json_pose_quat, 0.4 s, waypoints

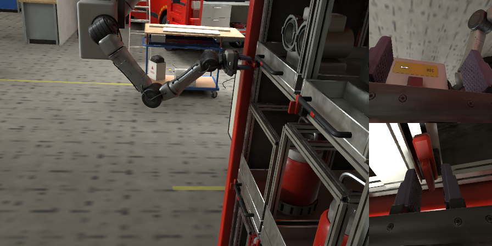R 694 -387 1516, 100 1 0, 0 3 -100, 30. L 379 -13 1727, 0 0 -100, 0 -100 0, 94. Camera 267 -1982 1932, 9 91 -41, 100 -7 7
{"right": {"position": [0.694, -0.387, 1.516], "rotation": [0.510, -0.497, 0.503, -0.490], "gripper": 0.030}, "left": {"position": [0.379, -0.013, 1.727], "rotation": [0.000, -1.000, 0.000, 0.000], "gripper": 0.094}}

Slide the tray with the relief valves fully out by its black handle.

{"right": {"position": [0.660, -0.421, 1.523], "rotation": [0.508, -0.498, 0.501, -0.494], "gripper": 0.040}}
